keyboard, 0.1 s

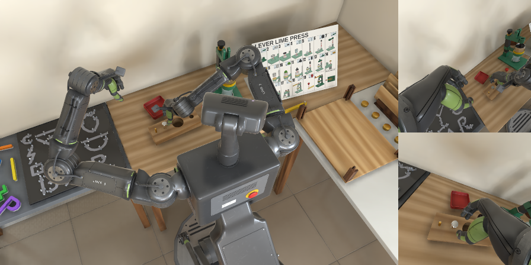R -168 1199 883, -24 97 -6, -22 1 98, 36, tips 14 21 125, 23 72 125, 6 72 125, -10 40 66, -21 39 60. L -296 898 774, 25 97 5, 15 1 -99, 35, tips 16 -21 125, 21 -72 125, 5 -72 125, -13 -72 122, -27 -75 109. Base. Camera 1309, -2 83 56, 100 3 0

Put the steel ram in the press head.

R> a1 f1 s1
